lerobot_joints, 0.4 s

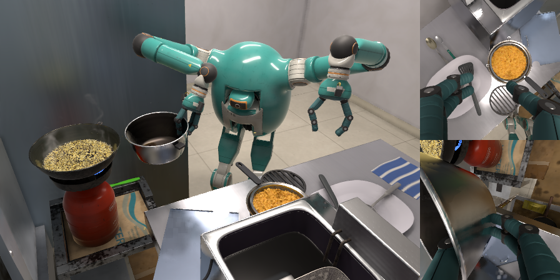R joints 134 58 -91 115 81 -91 -63, 532 -129 991, 47 -25 -85, -71 47 -53, 0, tips 0 -8 145, 12 7 147, -12 6 146. L joints 150 88 -101 89 -75 89 -58, 562 363 1131, 34 1 -94, 4 -100 0, 50, tips 0 34 146, 12 -34 146, -12 -33 147. Torso joints 395. Camera 1491 310 1641, -79 -27 -54, -33 94 2
{"right_j1.pos": 134.0, "right_j2.pos": 57.8, "right_j3.pos": -90.7, "right_j4.pos": 114.5, "right_j5.pos": 81.1, "right_j6.pos": -91.1, "right_j7.pos": -62.9, "right_grip.pos": 0, "right_thumb_x.pos": 0.0, "right_thumb_y.pos": -7.8, "right_thumb_z.pos": 145.2, "right_index_x.pos": 11.5, "right_index_y.pos": 7.1, "right_index_z.pos": 146.9, "right_middle_x.pos": -11.5, "right_middle_y.pos": 6.4, "right_middle_z.pos": 146.3, "left_j1.pos": 150.2, "left_j2.pos": 88.4, "left_j3.pos": -101.1, "left_j4.pos": 88.6, "left_j5.pos": -74.8, "left_j6.pos": 88.9, "left_j7.pos": -58.4, "left_grip.pos": 40, "left_thumb_x.pos": 0.0, "left_thumb_y.pos": 34.1, "left_thumb_z.pos": 145.8, "left_index_x.pos": 11.5, "left_index_y.pos": -33.8, "left_index_z.pos": 146.3, "left_middle_x.pos": -11.5, "left_middle_y.pos": -33.2, "left_middle_z.pos": 146.8, "t1.pos": 395.4}

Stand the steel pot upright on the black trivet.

{"right_j1.pos": 135.9, "right_j2.pos": 50.2, "right_j3.pos": -89.7, "right_j4.pos": 122.7, "right_j5.pos": 77.2, "right_j6.pos": -88.9, "right_j7.pos": -61.6, "right_grip.pos": 0, "right_thumb_x.pos": 0.0, "right_thumb_y.pos": 15.8, "right_thumb_z.pos": 130.5, "right_index_x.pos": 11.5, "right_index_y.pos": -15.5, "right_index_z.pos": 135.1, "right_middle_x.pos": -11.5, "right_middle_y.pos": -4.2, "right_middle_z.pos": 141.9, "left_j1.pos": 150.4, "left_j2.pos": 88.5, "left_j3.pos": -101.0, "left_j4.pos": 88.6, "left_j5.pos": -74.8, "left_j6.pos": 89.0, "left_j7.pos": -58.4, "left_grip.pos": 40, "left_thumb_x.pos": 0.0, "left_thumb_y.pos": 35.1, "left_thumb_z.pos": 145.8, "left_index_x.pos": 11.5, "left_index_y.pos": -33.4, "left_index_z.pos": 146.3, "left_middle_x.pos": -11.5, "left_middle_y.pos": -33.0, "left_middle_z.pos": 146.9, "t1.pos": 394.9}
